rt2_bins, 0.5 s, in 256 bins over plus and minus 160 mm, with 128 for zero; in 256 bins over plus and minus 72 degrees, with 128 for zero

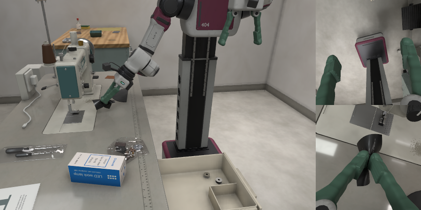R 335 -511 824, 4 -66 -75, -100 -6 0, 2. L 521 -77 1073, 0 0 -100, 0 -100 0, 100. Camera 1209 -433 1202, -89 14 -43, 15 99 0

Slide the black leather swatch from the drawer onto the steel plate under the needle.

0 119 108 96 127 128 123 173 128 128 128 128 128 128 0
